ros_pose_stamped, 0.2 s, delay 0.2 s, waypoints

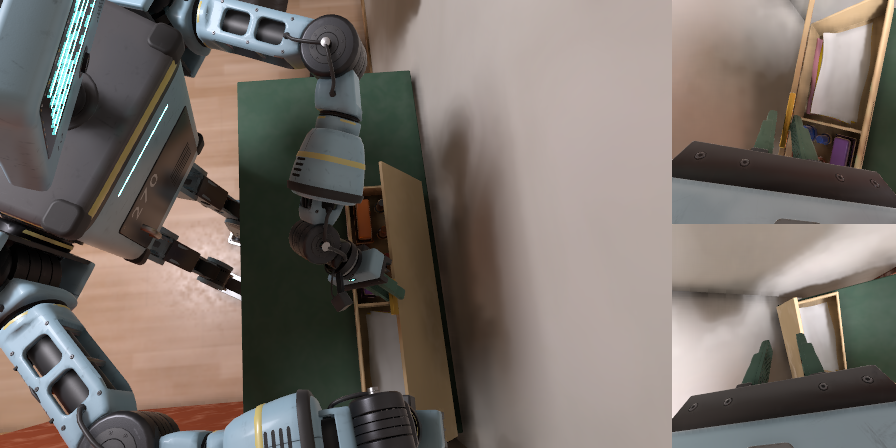R 693 -255 300, 42 -5 -90, -84 -40 -37, 35. L 591 -49 225, 79 -10 -60, -61 -27 -75, 21. Base. Camera 517 -168 1039, -9 25 -96, 94 35 0
right_pose: {position: {x: 0.6933, y: -0.2555, z: 0.2995}, orientation: {x: -0.812, y: 0.541, z: -0.195, w: 0.099}}
right_gripper: {position: 0.0349}
left_pose: {position: {x: 0.5913, y: -0.0487, z: 0.2249}, orientation: {x: -0.702, y: 0.556, z: -0.379, w: 0.232}}
left_gripper: {position: 0.0208}
base: {forward: 0.0000, left: 0.0000, turn_left: 0.000}

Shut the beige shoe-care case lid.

right_pose: {position: {x: 0.6934, y: -0.2554, z: 0.3000}, orientation: {x: -0.812, y: 0.541, z: -0.196, w: 0.099}}
left_pose: {position: {x: 0.5532, y: -0.0654, z: 0.1874}, orientation: {x: -0.673, y: 0.554, z: -0.401, w: 0.282}}
left_gripper: {position: 0.0178}
base: {forward: -0.0001, left: 0.0000, turn_left: 0.000}
